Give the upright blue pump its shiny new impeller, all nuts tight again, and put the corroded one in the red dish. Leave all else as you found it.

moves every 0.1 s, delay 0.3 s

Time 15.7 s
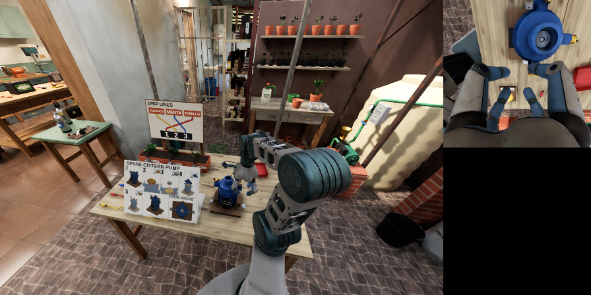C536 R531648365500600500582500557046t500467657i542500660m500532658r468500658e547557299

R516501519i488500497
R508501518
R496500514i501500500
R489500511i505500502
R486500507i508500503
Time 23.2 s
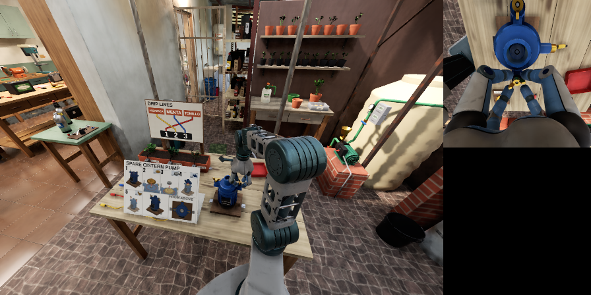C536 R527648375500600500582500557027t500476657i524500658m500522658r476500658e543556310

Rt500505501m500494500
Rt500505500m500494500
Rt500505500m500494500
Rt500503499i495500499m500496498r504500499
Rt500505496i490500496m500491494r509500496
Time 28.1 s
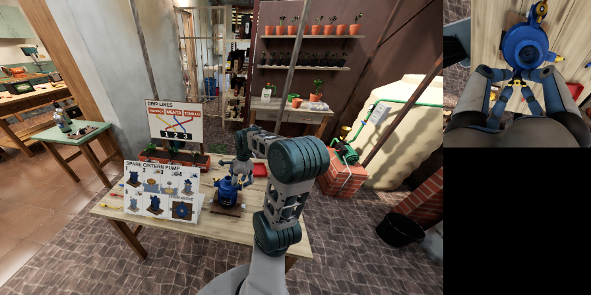C536 R527648375500600500564500577031t500474657i525500658m500525657r475500657e544557310

Rt500504500i495500500m500495500r505500500
Rt500504500i495500500m500495500r505500500
Rt500504500i494500500m500495500r505500500
Rt500504500i499500500m500495500r505500500
Rt500501500i498500499m500499499r501500499
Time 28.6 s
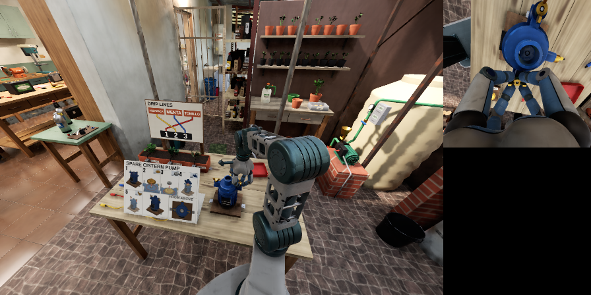C536 R527648375500600500564500577018t500481657i518500658m500518657r482500657e544556310

Rt500503498i492500496m500493496r507500496
Rt500506497i487500494m500489494r511500494
Rt500506497
Ri489500494r510500495
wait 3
R500500500500489500500
R500500500500476500500
R500500500500464500500
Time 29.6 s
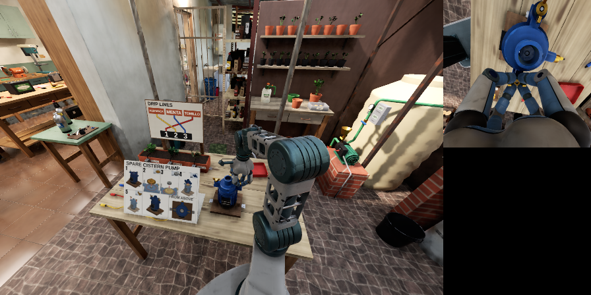C536 R527649375500600500564500577011t500484657i515500658m500514657r485500657e544557310

R500500500500455500500t500506497i487500494m500488494r512500494
R500500499500450500500t500507496i486500493m500487493r513500493
R500500499499449500500t500508496r514500493
R500500499500450499500i485500492m500487493
R500500499500450500500
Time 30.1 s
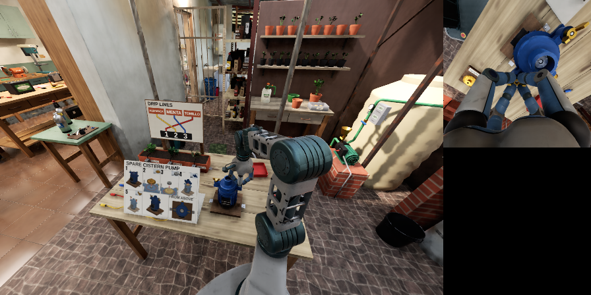C536 R527648375500600500511500599011t500484657i515500658m500514657r486500657e546557311

R500499499500450500500
R500500499500449500500
R501500499500449500500
R501499500500451499500
R501500500500460499500
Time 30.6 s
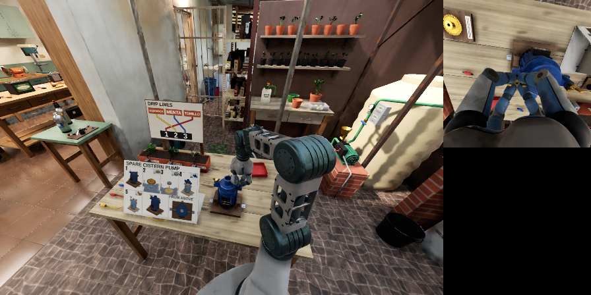C536 R527648375500600500426500568011t500484657i515500658m500514657r486500657e548557311

R501499499500470500500
R500498500500483500500
R501496500
hold
hold
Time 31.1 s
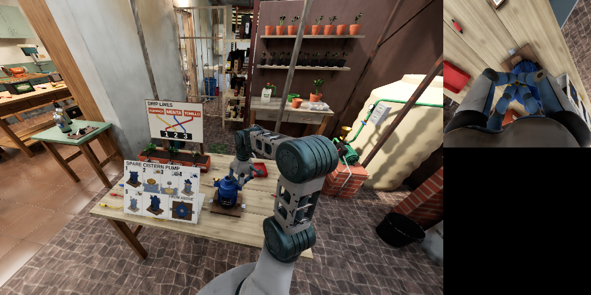C536 R527648375499600500400499501011t500484657i515500658m500514657r485500658e550557312

R501498500t500505497i489500494m500490494r511500494
R501500500t500502499i496500498m500496498r504500498
Rt500499500i501500500m500501500r499500500
Rt500497500i503500500m500503500r497500500
R500500500t500495500i505500500m500505500r495500500
Rt500484500i516500499m500516499r484500499
Rt500488501i514500500m500518500r486500500
R499500500i510500500m500519500r490500500
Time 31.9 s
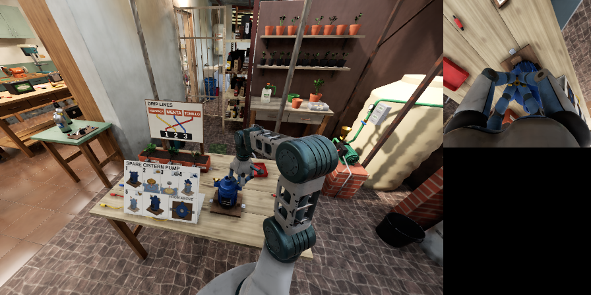C536 R527648375500600500400500499015t500483657i517500658m500517658r484500658e550557312

Rm500519502
Rm500518502
Rm500518504
R495501501m500519505
Rm500519505
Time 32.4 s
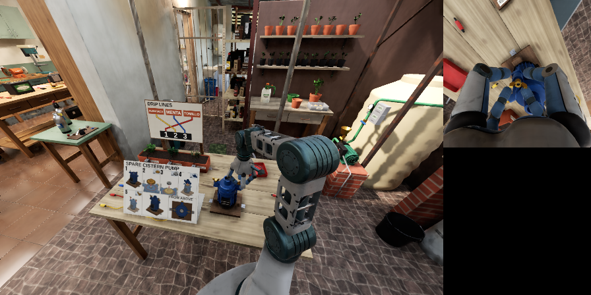C536 R527648375499600500400499500036t500470657i531500658m500525654r470500658e550557312

Rm500520506
Rm500520506
R494501502500503499500m500521507
R494502502500513499500m500521506
R494502503500525498500m500521506e498501503
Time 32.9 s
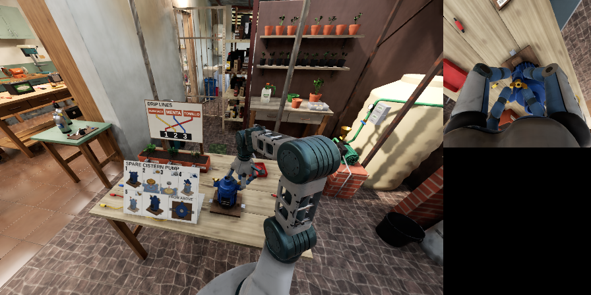C536 R528648375499600500400499500039t500470658i531500658m500527654r470500658e550557312

R494502505500540498500m500522506
R495503506500550499500m500523506
R494504504499553499500m500524506
R495503501499553499500
R499501500499553499500m500497499
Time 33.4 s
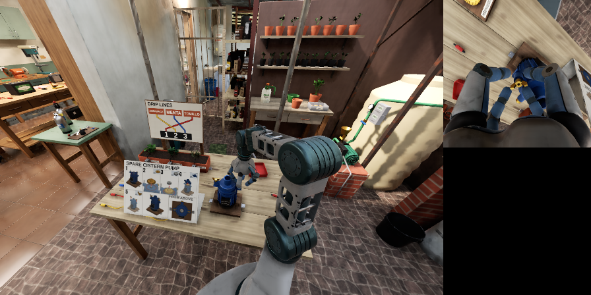C536 R527647375499600500410499543041t500470658i531500658m500530657r469500658e550557311

R501500500500550499500m500486497
R501500500500540499500m500483496
R500500500500528500500m500487497
R499500505501515500500i501500500
hold
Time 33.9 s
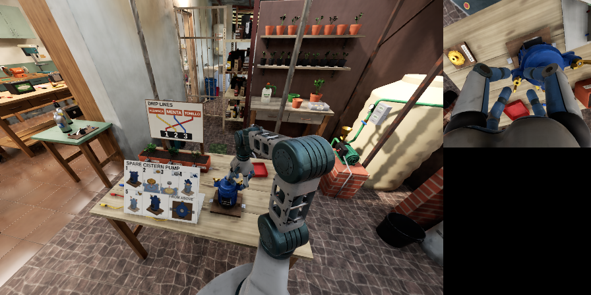C536 R527648375500600499481501598052t500470658i530500658m500541660r469500658e547557311

Ri506500502
Ri509500503
Rt500505500i501500503m500494500r506500500
hold
Rt500505500i499500502m500494500
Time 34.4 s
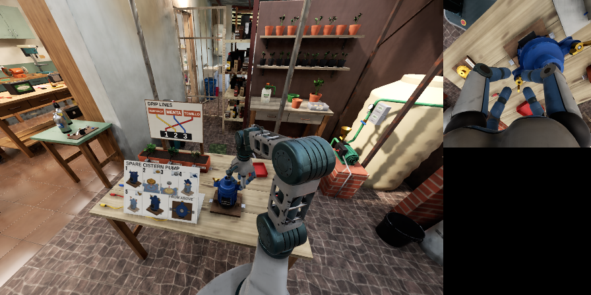C536 R527648375500600500500500600043t500470658i524500655m500531658r469500658e547557310

Rt500505500i498500502m500494500r506500500
Rt500505500i498500502m500494500r506500500
Rt500505500i497500501m500494500r506500500
Rt500505500i496500501m500494500r506500500
Rt500505500i501500500m500494500r506500500
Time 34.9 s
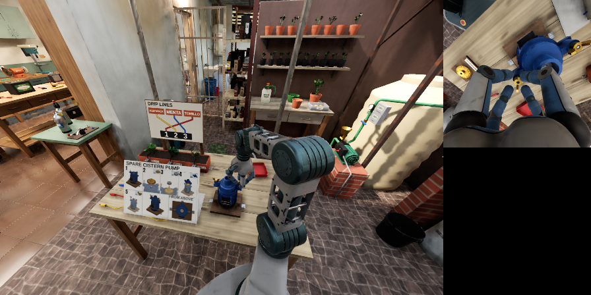C536 R527648375500600500500500600028t500476658i519500657m500524658r476500658e547557310

Rt500505500m500494500r506500500
Rt500505500m500494500r506500500
Rt500505500m500498499r501500499
Rt500502498i496500498m500494497r505500497
Rt500505497i490500496m500489494r510500495
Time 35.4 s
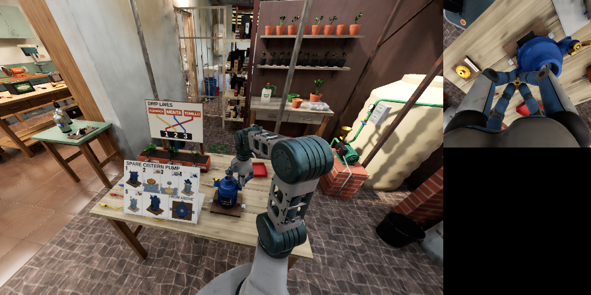C536 R527648375500600500500500600014t500484658i517500657m500516658r484500658e546557311

Rt500508494i485500493m500484491r515500492
Rt500508496i487500494m500485492r514500493
Rt500506497i492500496m500489494r510500495
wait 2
R499500500500489500500
R499500500500477500500
R500500500499465500500
R500500500499457500500t500507497i490500495m500487494r512500494
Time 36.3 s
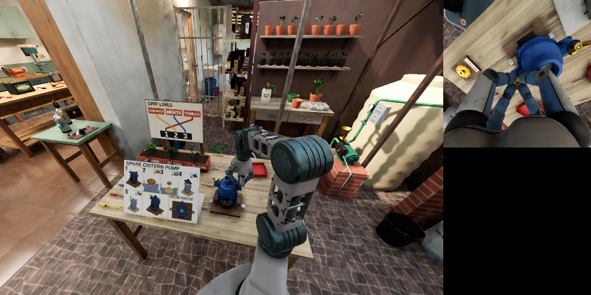C536 R527648375500600500500500600011t500485657i516500657m500515658r486500658e546557311

R500500500500453500500t500508496i488500494m500486493r513500493
R500500499500452500500m500485492r514500493
R500500499500452500500
R500500499500452500500i488500494
R500499499500453500500
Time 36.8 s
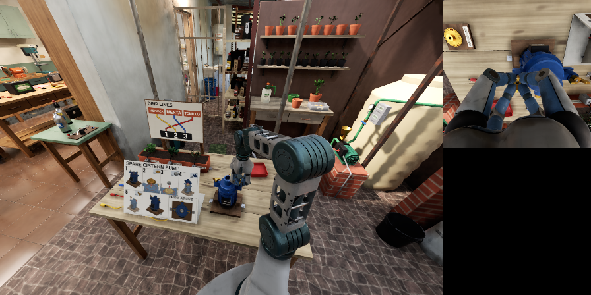C536 R527648375500600500439500579010t500485657i516500657m500515658r486500657e548557312

R500500499500453500500
R500500499500452500500
R500500499500452500500
R500500499500452500500
R501500499500452499500
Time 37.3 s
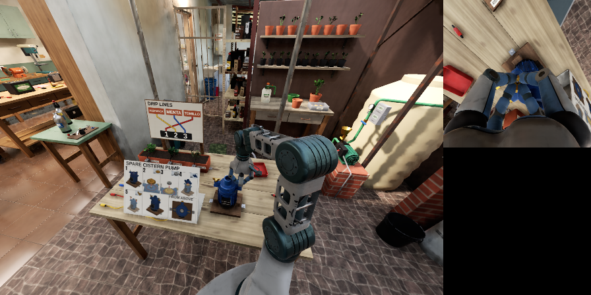C536 R527648375500600500400500503010t500485657i516500657m500515658r486500658e550557312

R501500499500453499500
R501500499500454500500
R501500500500461500500
R501499500500471500500
R501498500500484500500
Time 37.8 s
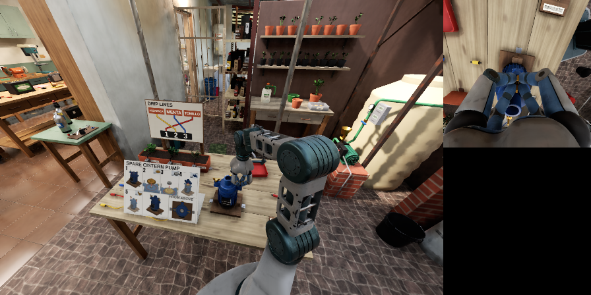C536 R527648375500600500435500424010t500485657i516500657m500514658r486500658e551558312

R501496500
hold
Rt500506497i490500495m501487494r512500494
Rt500507497i488500495m501486493r513500493
Rt500508496i488500494m501485492
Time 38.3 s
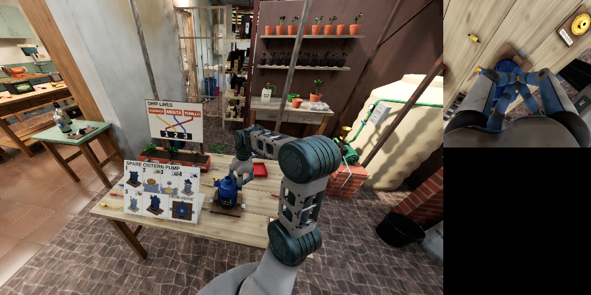C536 R527647375500600500475500403010t500485657i516500657m500515658r486500658e552558312

R500498500m501485492r514500493
R500490500t500507497i490500495m501487493r512500494
R501482499t500506497i491500495m501488494r510500494
R502482495500505500500t500505498i491500496m501489495r509500495
R504487490500511500500m501489494
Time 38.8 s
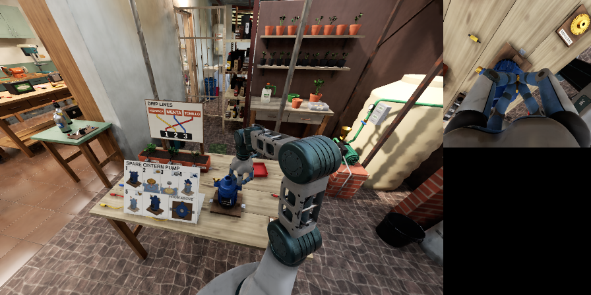C536 R527647375500600500474500403010t500485657i516500657m500515658r486500657e552558312

R505494485500516500500m501489495e510499486
R507501482499518500500t500506497i490500495m501488494r511500495
R508505481499519500500t500507496i488500494m501486493r512500494
R507507482500518500500t500508496i487500493m501485492r513500493
R506509482500518500500m501485492
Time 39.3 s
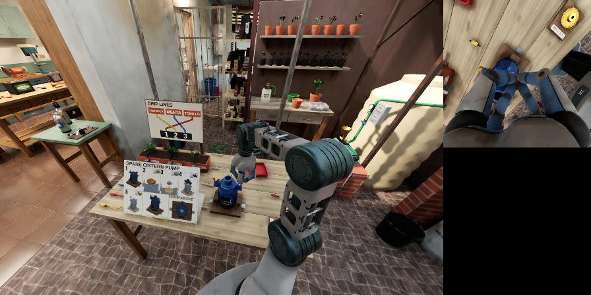C536 R528640371500600501461500408011t500485657i516500657m500515658r486500657e555557306

R507510483500519500500m501485492
R506511484499519500500m501485492
R506512484499519500500m501485492
R506513485500518500500m501485492
R506514486500518500500m501485492
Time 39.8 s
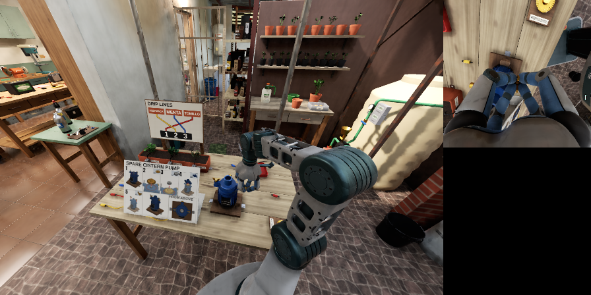C536 R532644362500600501431500427010t500485657i516500657m500515658r486500657e559556298

R505515487500519500500m501485491
R505515488500519500500m501485491
R505516488500518500500m502485492
R504517489499518500500m502485492
R503517490500518500500m502485492e504499503
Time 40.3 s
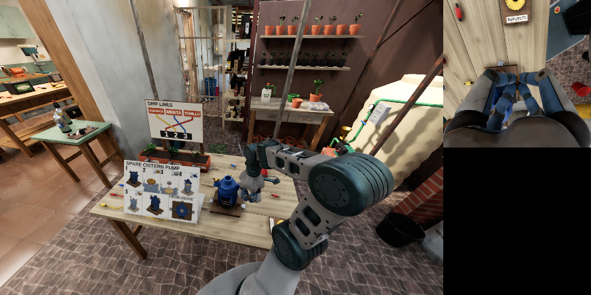C536 R535651354500600500410500456010t500485657i516500657m500514658r486500657e561556293

R503518491500519500500m502485492e506499505
R505518491500519500500m502485492e504500505
R503519492500518501500m502485492e502501505
R502519493500518501500m502485492e500501506
R503519494500519500500m502485492e499502507
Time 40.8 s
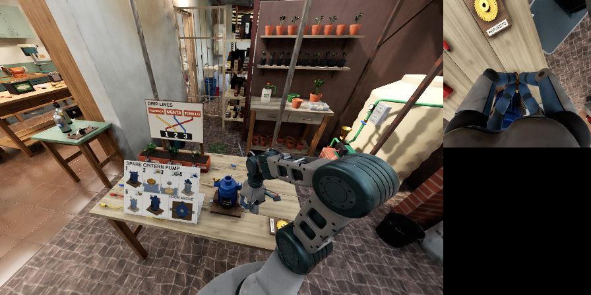C536 R537661348501600500401501489010t500485657i516500657m500514657r486500657e563556293

R502519495500519500500m502485492e498504508
R502520495500518500500m502485492e497504508
R502520496500518501500m502485492e496505509
R501520496500519500500m502485492e495505510
R501520497500519500500m502485492
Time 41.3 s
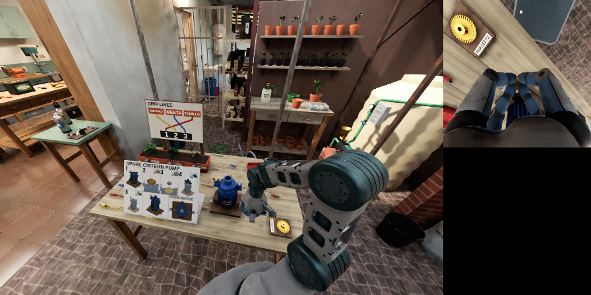C536 R539672345501600500403501524010t500485657i516500657m500514657r486500657e562558297

R501520498500518500500m502485492
R501520498500518500500i487500493m502485492
R501520498501518500500m502485492
R500522499501513500500m502485492
R500522499500507500500m502485492
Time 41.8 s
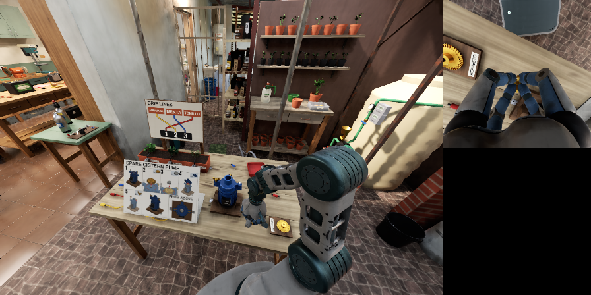C536 R540682343500600499417501556010t500485657i516500657m500514657r486500657e559559304

R500518500m502485492
R500512500m502485492
R500506500t500506497i489500494m502487494r510500495
Rt500505498i491500495m502489495r508500496
Ri489500495m502489495
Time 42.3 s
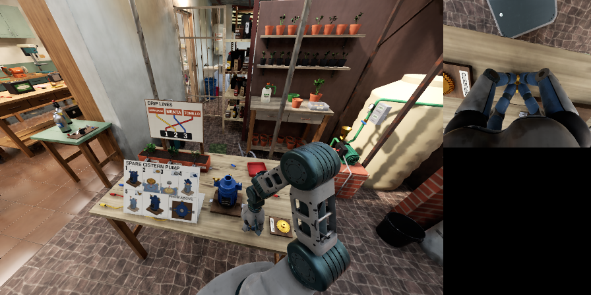C536 R540693342501600500430501571010t500485657i516500657m500514657r486500657e554563313

Rt500507497i488500494m502487494r510500495
Rt500506497i490500495m502490495r508500496
Rt500502499i497500499m501497499r503500499
Rt500499500i501500500m500501500r499500500
Rt500497500i504500500m500504500r497500500
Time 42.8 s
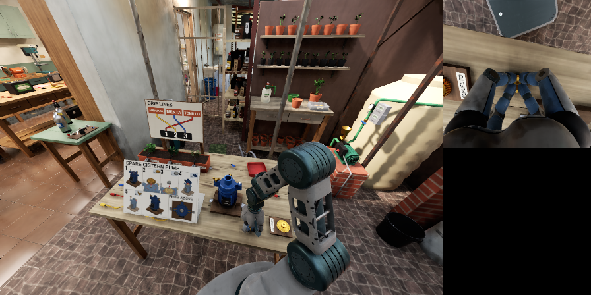C536 R540694342500600500430500571010t500485657i516500657m500514658r486500657e554564315

R500501500t500495500i505500500m500506500r495500500
Rt500491500i509500500m500511500r489500500
Rt500491500i506500500m500511500r488500500
Rt500492500i503500500m500510500r489500500
Rt500495500m500507500r492500500
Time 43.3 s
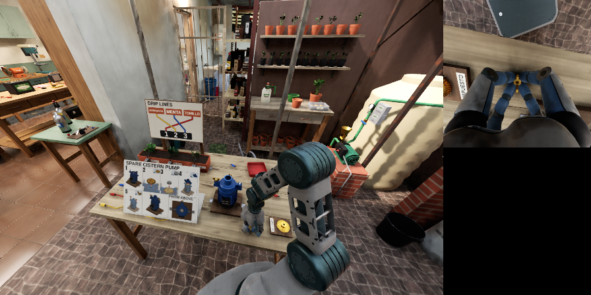C536 R540695342500600500430500571017t500481657i520500657m500517657r483500657e554564315

Rt500498500m500502500r498500500
Rt500505499i495500498m500493498r508500498
Rt500509498i490500496m500486496r514500496
Rt500510497i488500495m500485495r516500495
R500498500r510500496
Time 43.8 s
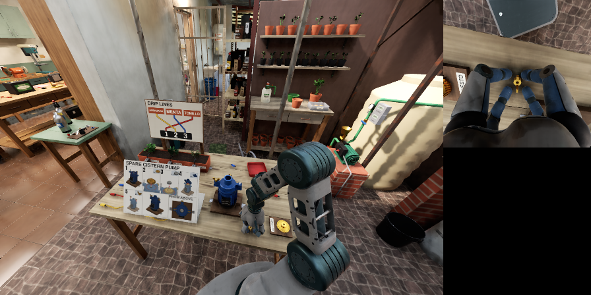C536 R540695342500600500429500571037t500472657i524500657m500528657r472500657e554564315

R500491500t500495500i504500500m500504500r496500500
R500482500500501500500t500477503i524500504m500524504r476500504e511493481
R500472500500502500500t500467503i536500504m500536504r465500504e515492469
R500464500500504500500t500473502i532500503m500532503r468500503e517491466
R499457502500508500500i520500501m500520501r480500501
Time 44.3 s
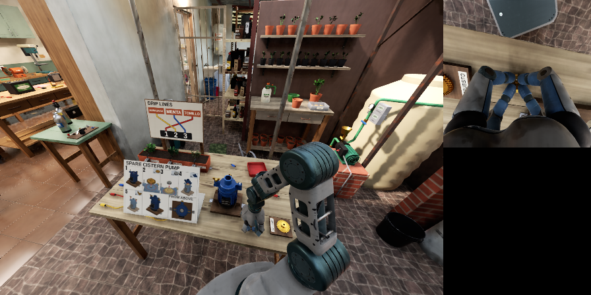C536 R540692342500600500430500571019t500479655i517500653m500517653r483500653e554563313

R497453504499511500500
R496451505499512500500
R495451506500513500500
R493451510500514500500
R491452513499513500500
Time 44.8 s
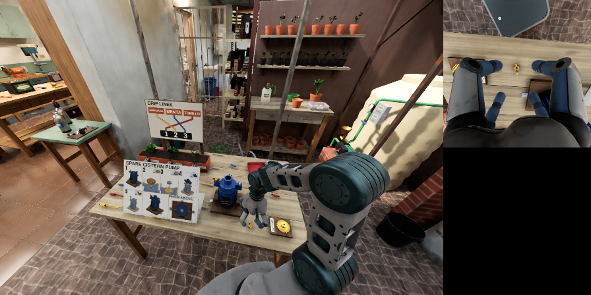C536 R539670343500600500440500580085t500448658i552500657m500552657r448500658e563558296

R489454516499513500500
R486456520499513500500
R482460524499513500500
R479464529500513499500
R476471533500513499500
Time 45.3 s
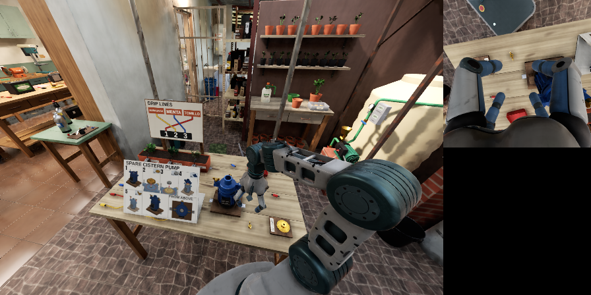C536 R535644349500600500461500592085t500448658i552500657m500552657r448500658e567556288

R473478536500514500500
R471486540500514500500
R470493542500513500500
R469501542500513500500
R469507541501513500500
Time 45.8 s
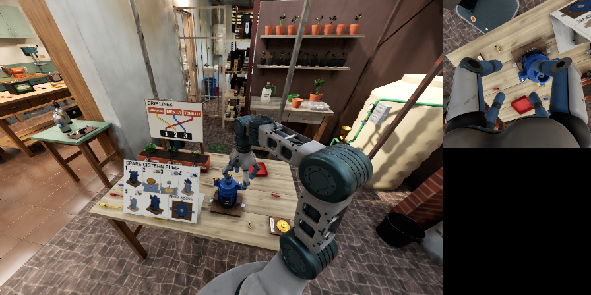C536 R523628366500600500485500599085t500448658i552500657m500552657r448500658e559557301

R470512540501513500500e472515539
R472515538501512500500e474517537
R476517533501508500500
R480517526
R485515519
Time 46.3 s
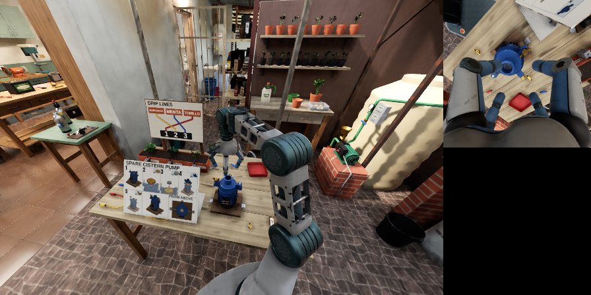C536 R507630387500600499508501600085t500448658i552500657m500552657r448500658e544562323

R491512513
R496507506
hold
hold
R500500500
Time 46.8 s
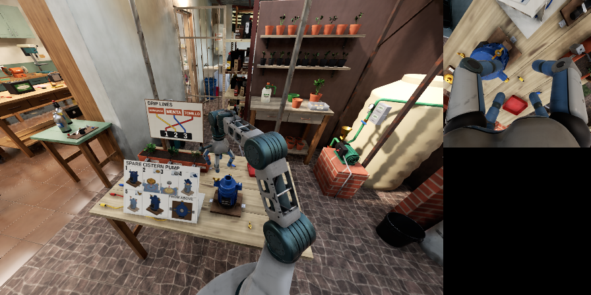C536 R500637398500600499513501599085t500448658i552500657m500552657r448500658e535569335

hold
hold
R500501500
hold
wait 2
R499506500
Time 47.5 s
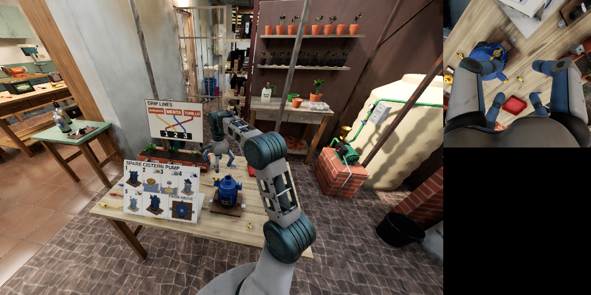C536 R499638398500600500513500599085t500448658i552500657m500552657r448500658e535569335

R499513500
R500517500
R500517500
R500515499
R499513499
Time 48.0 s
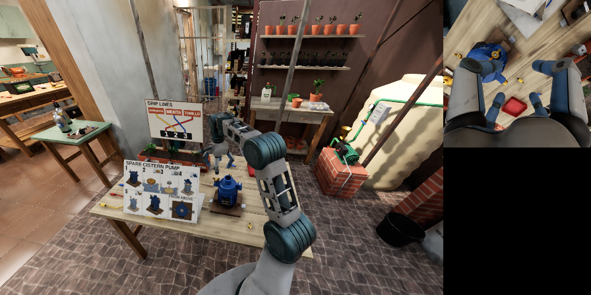C536 R499641398500600500513500599085t500448658i552500657m500552657r448500658e535569336

R497507500
R494502500
R491500499
R492500498500501500500
R493500496t500499500
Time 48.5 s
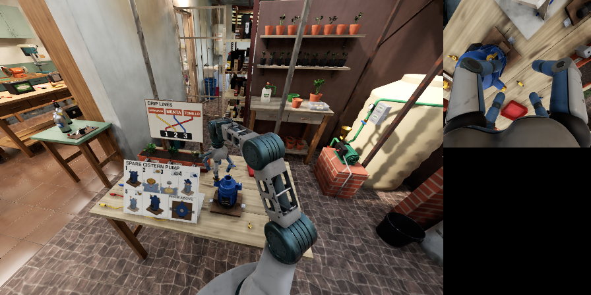C536 R498648398500600500513500599085t500448658i552500657m500552657r448500658e534571336

R493500494
R494500492t500497500
R495500491t500496500
R498500491t500495500
R500500490
